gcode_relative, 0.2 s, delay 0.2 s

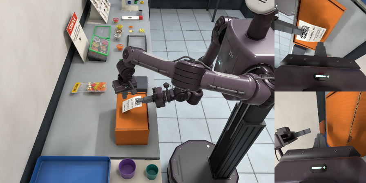R 502 -4 213, 97 2 -25, -25 -1 -97, 0. L 587 1 251, 5 -14 -99, 92 38 0, 0. Base. Camera 540 783 1078, -2 -70 -71, -100 1 2

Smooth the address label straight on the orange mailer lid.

T1 G91 G1 X0.2 Y0.6 Z-10.2 A0.0 B0.0 C0.0 S0.1
T2 G91 G1 X-1.1 Y-0.3 Z-12.1 A0.0 B0.0 C0.0 S0.3
